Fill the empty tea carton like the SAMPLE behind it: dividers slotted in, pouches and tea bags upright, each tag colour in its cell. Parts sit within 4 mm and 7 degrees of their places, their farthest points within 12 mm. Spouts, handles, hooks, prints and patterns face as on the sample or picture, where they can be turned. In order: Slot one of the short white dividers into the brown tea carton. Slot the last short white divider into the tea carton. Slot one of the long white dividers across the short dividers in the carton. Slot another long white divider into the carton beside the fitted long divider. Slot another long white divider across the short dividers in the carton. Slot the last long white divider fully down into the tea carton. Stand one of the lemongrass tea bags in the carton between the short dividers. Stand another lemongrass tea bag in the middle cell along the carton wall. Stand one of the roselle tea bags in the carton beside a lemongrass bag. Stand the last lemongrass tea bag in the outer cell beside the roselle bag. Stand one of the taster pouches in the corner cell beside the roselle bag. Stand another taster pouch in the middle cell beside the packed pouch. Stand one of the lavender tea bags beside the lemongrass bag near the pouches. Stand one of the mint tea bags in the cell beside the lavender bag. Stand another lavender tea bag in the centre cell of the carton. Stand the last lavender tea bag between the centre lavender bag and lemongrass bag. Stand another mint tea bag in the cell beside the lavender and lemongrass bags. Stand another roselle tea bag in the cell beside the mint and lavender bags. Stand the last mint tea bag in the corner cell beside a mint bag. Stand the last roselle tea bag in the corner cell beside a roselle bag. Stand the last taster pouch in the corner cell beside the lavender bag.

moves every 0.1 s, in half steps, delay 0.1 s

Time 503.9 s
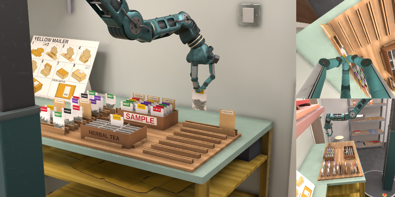C516 R541615674500600499400500502000t500492651i509505653m494503652e477558624

R392494468497502501500
R394494469
R394496469496502503500
R394496469
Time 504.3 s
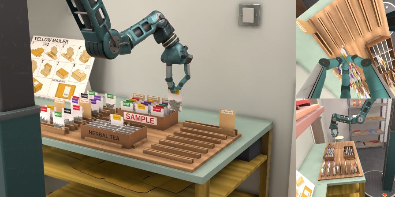C516 R518614667500600499400500504000t500492651i509505653m494503652e462569613

R393494471497502501500
R393494471497502501500
R393496471496502503500
R393496471
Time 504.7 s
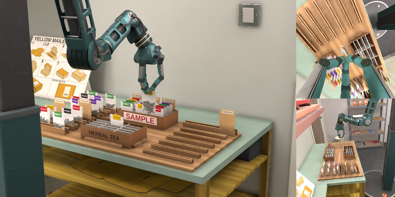C516 R495613660500600497400500505000t500492651i509505653m494503652e451573603

R393494471497502501500
R393494471
R407502474496502503500
R427514480
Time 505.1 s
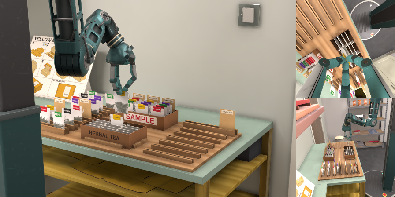C516 R472612653500600496400500506000t500492651i509505653m494503652e445575594

R454534488
R481550497
R496544500
R500524500
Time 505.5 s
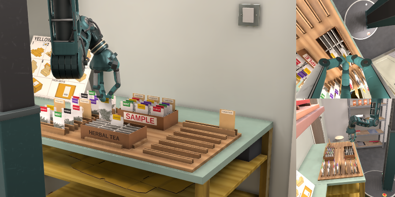C516 R463619651499600494400500507000t500492651i509505653m494503652e444575591

hold
hold
R500508500
R502518501498502499500
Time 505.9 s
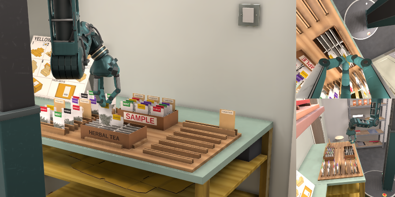C516 R463621651499600494400499507000t500492651i509505653m494503652e444575590

R502526501
R501530503
R500538500
R500544500
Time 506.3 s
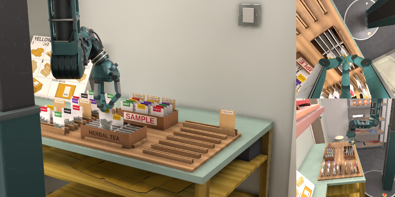C516 R464627651499600494400500508000t500492651i509505653m494503652e444575590

R501542498
R501534498t500506497i488493493
R500522500t500503498i492495495m506497496
R500510500t500498500i498499498m499501499
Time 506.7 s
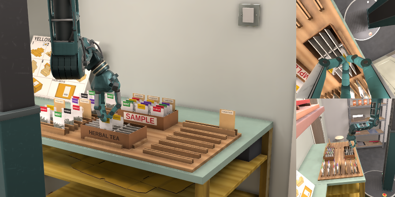C516 R464636651499600493400500508000t500492651i509505653m494503652e444575590

Rt500494501i503502500m494503501
Rt500494501i503502500m494504501
Rt500495501i503502500m494504501
Rm497502501
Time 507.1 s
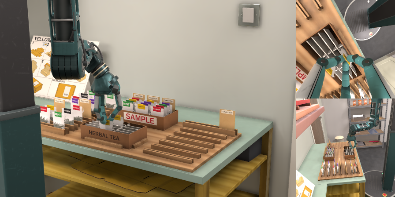C516 R464637651499600494400500508010t500486652i512507652m489506652e444575590

R500498500t500500501i501500500m499500500
R500486500t500501500
R504472497t500497500i502501500m498501500
R521464491501504498500i503502500m497502500
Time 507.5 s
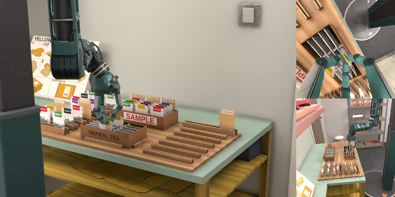C516 R464634651499600494400500507013t500486653i513507652m487508652e444575590

R542460482503508499500
R563460473503510499500
R577462467503510499500
R583462466503512499500
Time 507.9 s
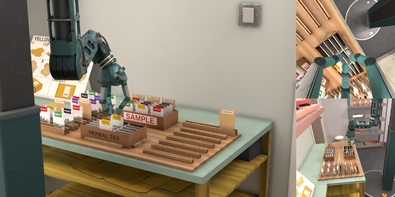C516 R474626647499600496401500513020t500482653i516509652m484509653e444575587

R583462466504512497500
R580462467504512497500
R576464469504512497500
R564470476504510497500
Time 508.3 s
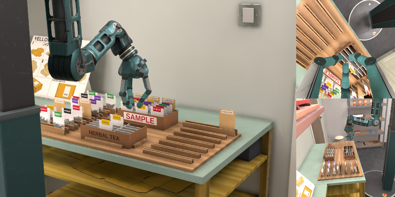C516 R492618639499600499403500522020t500482653i516509652m484509653e445575588

R546478482501508498500
R526488489
R512494495
hold
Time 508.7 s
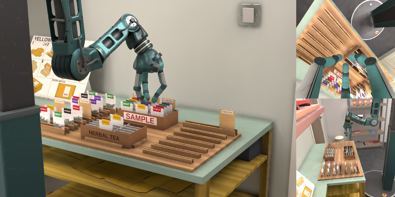C516 R501614636500600500404500527020t500482653i516509652m484509653e447575590

hold
hold
B500500498
B499500491
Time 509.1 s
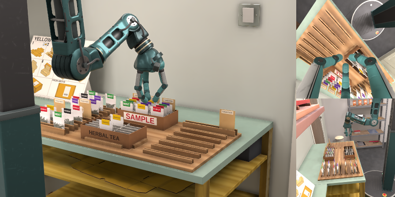C516 R501613636500600500404500527020t500482653i516509652m484509653e447575590

B497500481
B495500471
B494500462
R499500497 B492500454
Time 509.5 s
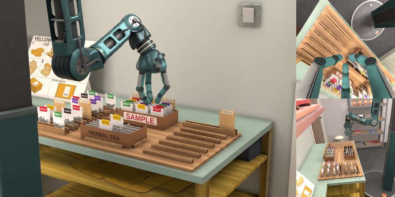C516 R504614630500600500406500533020t500482653i516509652m484509653e446575587

B491500446
B490501439
B489501433
B488501428
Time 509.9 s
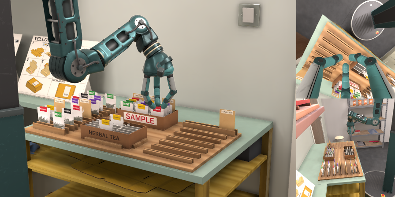C516 R509614614500600500413500548020t500482653i516509652m484509653e445575581

B488501424
B487501421
R501500498 B487501420
B487501419
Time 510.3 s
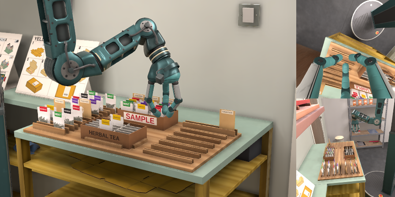C516 R512614591500600500426500567020t500482653i516509652m484509653e442575574

B487501420
B487501421
B487501424
B488501429
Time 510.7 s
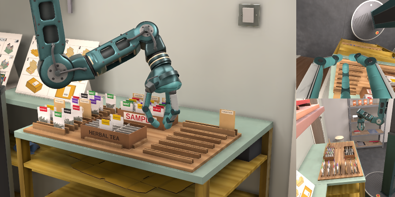C516 R509614567500600500444500583020t500482653i516509652m484509653e437575567

B489501434
B490501440
R501500503 B491501447
B493501456
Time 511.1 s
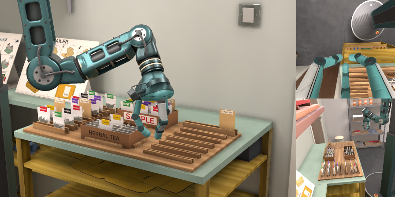C516 R502614549500600500462500592020t500482653i516509652m484509653e432575563

B495500465
B496500473
R502500501 B497500482
B498500492
